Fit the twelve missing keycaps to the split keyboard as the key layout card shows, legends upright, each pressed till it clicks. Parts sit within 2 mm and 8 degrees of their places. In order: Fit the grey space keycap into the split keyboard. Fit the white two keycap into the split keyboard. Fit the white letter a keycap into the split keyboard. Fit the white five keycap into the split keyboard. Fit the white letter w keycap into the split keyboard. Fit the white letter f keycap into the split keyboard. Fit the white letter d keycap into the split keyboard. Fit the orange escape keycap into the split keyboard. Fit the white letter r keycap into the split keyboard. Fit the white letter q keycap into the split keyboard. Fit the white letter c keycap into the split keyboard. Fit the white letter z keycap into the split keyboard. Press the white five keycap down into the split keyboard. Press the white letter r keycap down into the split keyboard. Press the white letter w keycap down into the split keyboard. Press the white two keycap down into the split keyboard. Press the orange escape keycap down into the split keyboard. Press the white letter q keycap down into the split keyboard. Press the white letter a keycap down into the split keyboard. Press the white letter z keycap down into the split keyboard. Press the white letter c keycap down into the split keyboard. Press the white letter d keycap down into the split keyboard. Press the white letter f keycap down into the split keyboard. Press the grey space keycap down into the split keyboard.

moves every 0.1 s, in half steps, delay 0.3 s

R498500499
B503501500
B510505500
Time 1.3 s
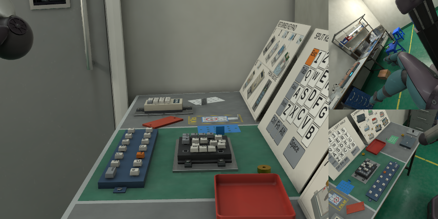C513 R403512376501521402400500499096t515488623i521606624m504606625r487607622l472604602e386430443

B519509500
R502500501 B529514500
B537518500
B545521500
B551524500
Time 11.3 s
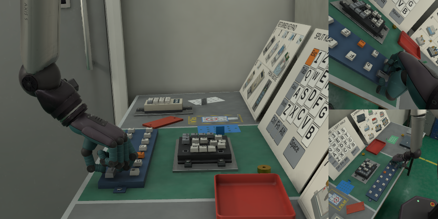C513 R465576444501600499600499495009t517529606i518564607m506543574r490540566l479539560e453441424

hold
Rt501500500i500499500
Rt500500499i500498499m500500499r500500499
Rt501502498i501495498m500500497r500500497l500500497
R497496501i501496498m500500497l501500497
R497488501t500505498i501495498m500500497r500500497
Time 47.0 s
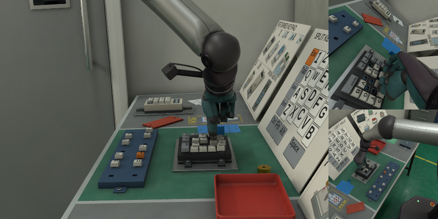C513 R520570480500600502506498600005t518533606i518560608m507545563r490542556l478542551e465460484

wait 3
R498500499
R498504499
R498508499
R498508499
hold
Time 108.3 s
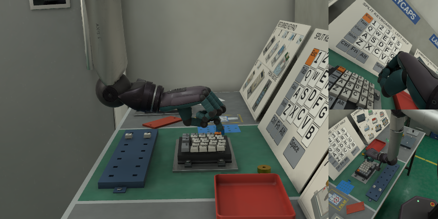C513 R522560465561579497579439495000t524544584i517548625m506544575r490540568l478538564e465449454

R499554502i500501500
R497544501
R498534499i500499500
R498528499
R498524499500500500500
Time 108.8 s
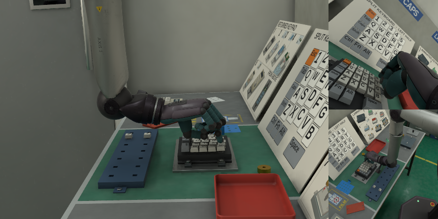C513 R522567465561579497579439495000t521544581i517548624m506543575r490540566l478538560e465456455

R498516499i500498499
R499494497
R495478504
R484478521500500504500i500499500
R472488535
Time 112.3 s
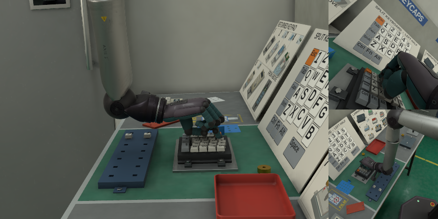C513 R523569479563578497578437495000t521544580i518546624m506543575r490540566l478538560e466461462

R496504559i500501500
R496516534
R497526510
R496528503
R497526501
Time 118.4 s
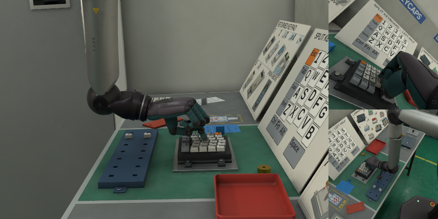C513 R514568475559581497581441496000t521544580i517547624m506543575r490540566l478538560e466457460

R500500500
R500480496
R497478480
R493486467
R490502468
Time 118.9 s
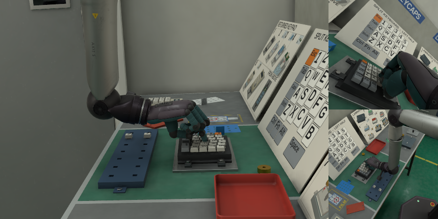C513 R514569475560580497580440495000t521544580i517549625m506543575r490540566l478538560e466459460

R492514480500500500500
R496524491
R497528496
R496526498
R496520498
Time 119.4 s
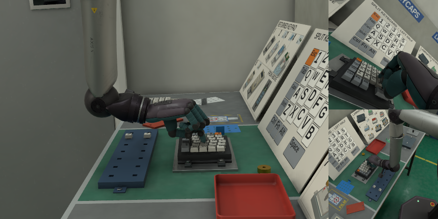C513 R513568471559580497580441496000t521544580i517547624m506543575r490540566l478538560e466457458

R499498497
R493480496e500474491
R460478490499500506500
R426484486500500509500
R427500489
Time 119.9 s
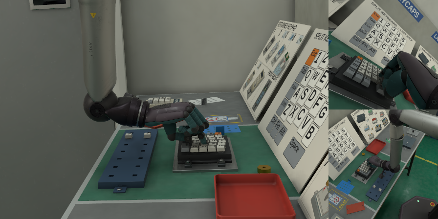C513 R513569471560580497580440495000t521544580i517550625m506543575r490540566l478538560e466459458

R455514492
R481526497
R494528499
R496526500
R498520499
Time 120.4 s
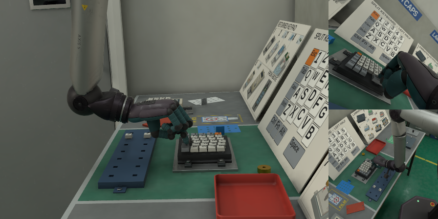C513 R504567469557582497582443496000t521544580i517547624m506543575r490540566l478538560e466456455

R499498497
R501478498
R501476498i500497499
hold
R498488499
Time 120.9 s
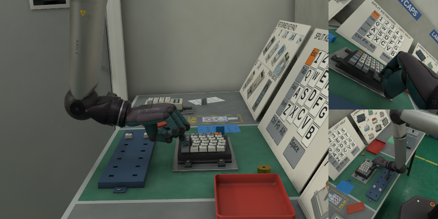C513 R502569469557582497582442495000t521544580i517550625m506543575r490540566l478538560e466458456

R498494499i500501500
hold
hold
R496478500
R491458500
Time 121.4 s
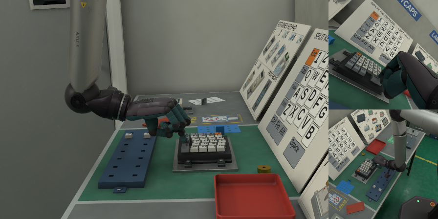C513 R503566468556583497582444496000t521544580i517546624m506543575r490540566l478538560e466454455

R483438498501500498500
R474430498500500496500
R468428497
R463430497e489446490
R459434497499500497500
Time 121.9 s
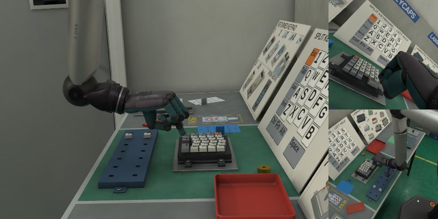C513 R502561468556583497582444495000t521544580i518546624m506543575r490540566l478538560e465449455

R455436495
R451440495500500496500
R451442495
R454452496
R463462497
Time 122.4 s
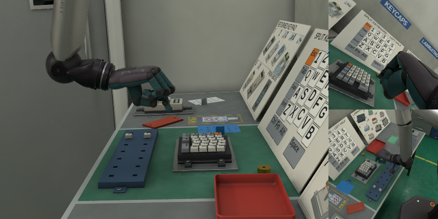C513 R495548468558581497581442496000t521544580i518546624m506543575r490540566l478538560e463438454

R477476497501500498500
R488488498
hold
hold
hold
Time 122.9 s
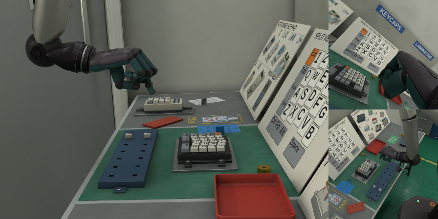C513 R486538467559580497580440495000t521544580i518546624m506543575r490540566l478538560e462432453

Rt500501502i499505501
Rt499499517i498519505m500501511r500499505l500500501
Rt497482538i497539505m499512532r500502526l501498514
Rt495453540i501548501m498540546r498529551l499511538
Rt495450524i502540497m498559536r498557548l495544546
Rt497463505i503520497m499549516r498556526l494565525
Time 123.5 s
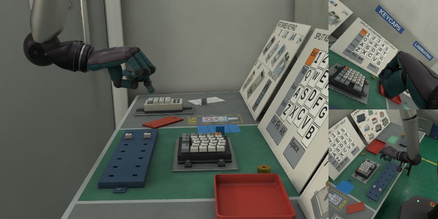C513 R486537467560580497580440495000t521544585i517551625m506543577r490539567l478538560e462432453

Rt499484498i504511497m500526502r500534504l496549504
Rt500493498r500516498l499524493
Rr500510498l500508496
Rr500506499l500504498
hold
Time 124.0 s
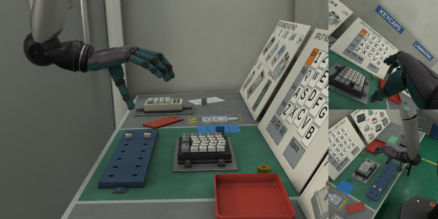C513 R486537467560580497580440495096t515490624i519602625m504604626r487597623l472596606e462432453

hold
hold
hold
hold
hold
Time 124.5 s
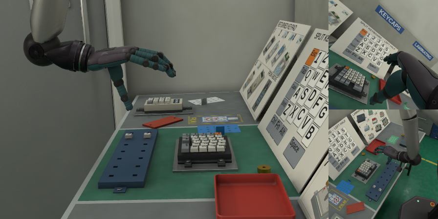C513 R486537467560580497580440495096t515487623i521606624m504606625r487607621l472604602e462432453

hold
hold
hold
hold
hold
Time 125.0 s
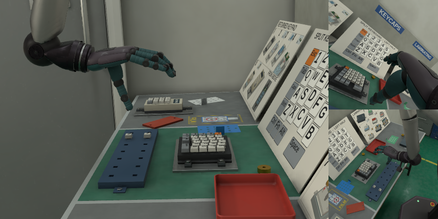C513 R486537467560580497580440495096t515487623i521606624m504606625r487607621l472604602e462432453

hold
hold
hold
hold
hold
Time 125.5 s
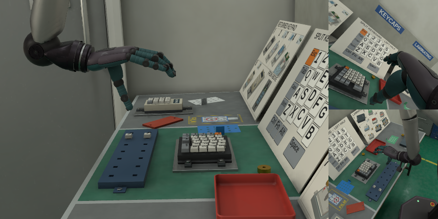C513 R486537467560580497580440495096t515487623i521606624m504606625r487607621l472604602e462432453

done
